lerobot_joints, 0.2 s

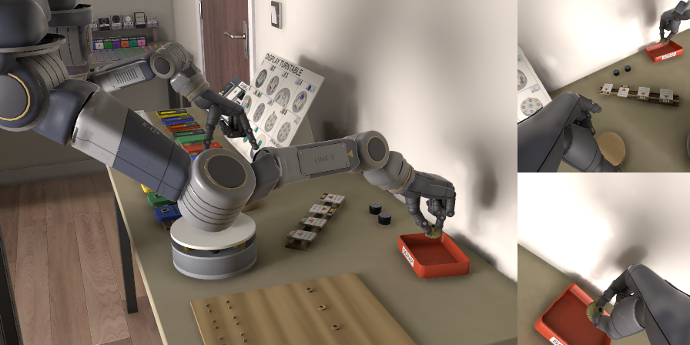R joints 14 63 -66 44 31 -37 30, 757 -106 79, 26 4 -97, 96 14 26, 4, tips 15 33 124, 16 58 126, 6 45 66, -10 42 58, -22 41 53. L joints 88 56 -92 127 50 -68 48, 414 213 153, 3 -34 -94, -100 -10 0, 71, tips 15 12 123, 15 -103 125, 6 -44 75, -10 -41 66, -21 -40 59. Torso joints 588. Base. Camera 269 -1080 596, 15 92 -36, 99 -17 -2
{"right_j1.pos": 13.7, "right_j2.pos": 62.9, "right_j3.pos": -66.4, "right_j4.pos": 43.6, "right_j5.pos": 31.4, "right_j6.pos": -36.6, "right_j7.pos": 30.2, "right_grip.pos": 4, "right_thumb_x.pos": 15.0, "right_thumb_y.pos": 32.7, "right_thumb_z.pos": 124.4, "right_index_x.pos": 15.8, "right_index_y.pos": 58.0, "right_index_z.pos": 126.1, "right_middle_x.pos": 6.4, "right_middle_y.pos": 44.6, "right_middle_z.pos": 65.8, "right_ring_x.pos": -10.0, "right_ring_y.pos": 42.2, "right_ring_z.pos": 58.4, "right_little_x.pos": -21.6, "right_little_y.pos": 41.1, "right_little_z.pos": 52.9, "left_j1.pos": 88.3, "left_j2.pos": 56.5, "left_j3.pos": -92.5, "left_j4.pos": 126.7, "left_j5.pos": 49.5, "left_j6.pos": -67.5, "left_j7.pos": 47.5, "left_grip.pos": 74, "left_thumb_x.pos": 15.0, "left_thumb_y.pos": 12.4, "left_thumb_z.pos": 122.9, "left_index_x.pos": 15.2, "left_index_y.pos": -103.0, "left_index_z.pos": 124.6, "left_middle_x.pos": 6.2, "left_middle_y.pos": -43.8, "left_middle_z.pos": 74.5, "left_ring_x.pos": -9.9, "left_ring_y.pos": -40.8, "left_ring_z.pos": 66.3, "left_little_x.pos": -21.1, "left_little_y.pos": -39.6, "left_little_z.pos": 59.2, "t1.pos": 587.5, "forward.pos": 0.0, "left.pos": 0.0, "turn_left.pos": 0.0}

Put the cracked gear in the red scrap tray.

{"right_j1.pos": 13.0, "right_j2.pos": 62.3, "right_j3.pos": -66.3, "right_j4.pos": 41.9, "right_j5.pos": 31.3, "right_j6.pos": -35.0, "right_j7.pos": 30.0, "right_grip.pos": 0, "right_thumb_x.pos": 15.1, "right_thumb_y.pos": 39.0, "right_thumb_z.pos": 123.4, "right_index_x.pos": 16.9, "right_index_y.pos": 50.7, "right_index_z.pos": 123.9, "right_middle_x.pos": 6.4, "right_middle_y.pos": 44.7, "right_middle_z.pos": 65.7, "right_ring_x.pos": -10.1, "right_ring_y.pos": 42.4, "right_ring_z.pos": 58.4, "right_little_x.pos": -21.2, "right_little_y.pos": 41.0, "right_little_z.pos": 52.8, "left_j1.pos": 88.1, "left_j2.pos": 56.5, "left_j3.pos": -92.5, "left_j4.pos": 126.6, "left_j5.pos": 49.5, "left_j6.pos": -67.5, "left_j7.pos": 47.5, "left_grip.pos": 74, "left_thumb_x.pos": 15.9, "left_thumb_y.pos": 11.6, "left_thumb_z.pos": 123.4, "left_index_x.pos": 15.2, "left_index_y.pos": -105.4, "left_index_z.pos": 123.7, "left_middle_x.pos": 6.7, "left_middle_y.pos": -43.7, "left_middle_z.pos": 74.3, "left_ring_x.pos": -9.9, "left_ring_y.pos": -40.7, "left_ring_z.pos": 65.7, "left_little_x.pos": -20.9, "left_little_y.pos": -39.6, "left_little_z.pos": 59.3, "t1.pos": 587.5, "forward.pos": -0.1, "left.pos": 0.0, "turn_left.pos": 0.0}
